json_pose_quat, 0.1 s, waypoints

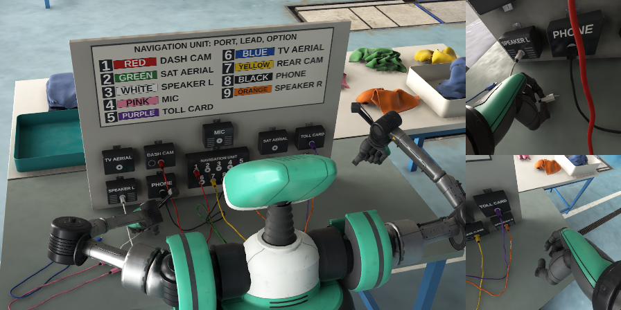R 458 -392 256, 11 40 -91, 62 -75 -25, 9, tips 18 30 106, 17 65 108, 7 43 74, -10 40 66, -22 39 59. L 581 228 2, 17 -27 -95, -84 -54 0, 0, tips 17 -35 106, 19 -57 107, 7 -44 65, -9 -41 58, -21 -40 52. Base. Camera -828 368 1272, 79 -23 -57, -25 -97 3
{"right": {"position": [0.458, -0.392, 0.256], "rotation": [0.177, -0.926, -0.309, -0.121], "gripper": 0.009, "thumb": [0.018, 0.030, 0.106], "index": [0.017, 0.065, 0.108], "middle": [0.007, 0.043, 0.074], "ring": [-0.010, 0.040, 0.066], "little": [-0.022, 0.039, 0.059]}, "left": {"position": [0.581, 0.228, 0.002], "rotation": [0.076, 0.866, -0.473, 0.141], "gripper": 0.000, "thumb": [0.017, -0.035, 0.106], "index": [0.019, -0.057, 0.107], "middle": [0.007, -0.044, 0.065], "ring": [-0.009, -0.041, 0.058], "little": [-0.021, -0.040, 0.052]}, "base": [0.000, 0.000, 0.000]}

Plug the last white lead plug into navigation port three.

{"right": {"position": [0.458, -0.392, 0.257], "gripper": 0.010, "index": [0.018, 0.065, 0.108], "middle": [0.007, 0.044, 0.073], "ring": [-0.010, 0.040, 0.065], "little": [-0.021, 0.039, 0.060]}, "left": {"position": [0.576, 0.228, 0.016], "rotation": [0.075, 0.869, -0.467, 0.143], "thumb": [0.020, -0.053, 0.096], "index": [0.022, -0.039, 0.097], "middle": [0.007, -0.044, 0.064], "ring": [-0.010, -0.042, 0.056], "little": [-0.021, -0.041, 0.052]}, "base": [0.000, 0.000, -0.001]}
